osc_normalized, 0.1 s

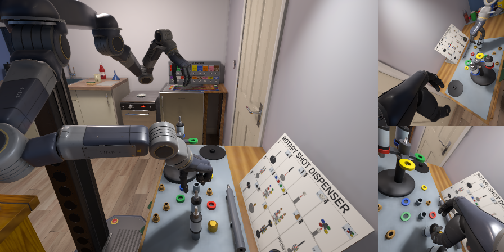R 484 -266 147, 0 1 -100, 74 68 0, 47, tips 15 15 124, 24 78 125, 6 78 126, -10 41 66, -21 39 60. L 411 201 373, 0 0 -100, -83 56 0, 44, tips 15 -17 124, 24 -76 125, 6 -76 125, -10 -40 66, -22 -39 59. Base. Camera 485 -734 565, -3 91 -42, 100 4 0

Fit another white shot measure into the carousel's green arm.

[0.010, -0.016, -0.054, 0.000, 0.000, 0.000, 0.02, 0.000, 0.000, 0.000, 0.000, 0.000, 0.000, 0.000, 0.000, 0.000, 0.000, 0.000, 0.000, 0.000, 0.000, 0.000, 0.000, 0.000, 0.000, 0.000, 0.000, 0.000, 0.09, 0.000, 0.000, 0.000, 0.000, 0.000, 0.000, 0.000, 0.000, 0.000, 0.000, 0.000, 0.000, 0.000, 0.000, 0.000, 0.000, 0.000, 0.000]
